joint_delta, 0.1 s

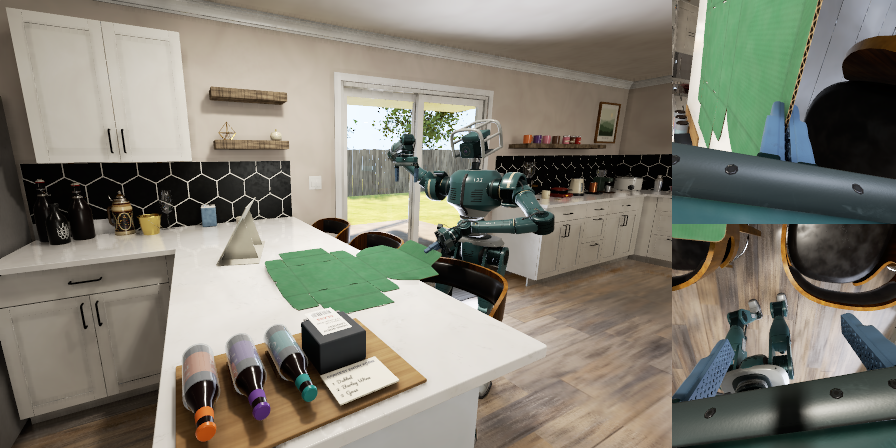R joints 154 48 -120 107 -46 100 -128, 348 -229 360, 0 0 -100, 0 -100 0, 110. L joints 65 39 -89 110 14 -44 -13, 533 32 48, 72 -47 -52, -53 11 -84, 2. Torso joints 454. Base. Camera 1774 771 466, -66 -73 -20, -74 67 -1

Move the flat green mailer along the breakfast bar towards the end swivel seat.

L506491500482513508496498 B500500500
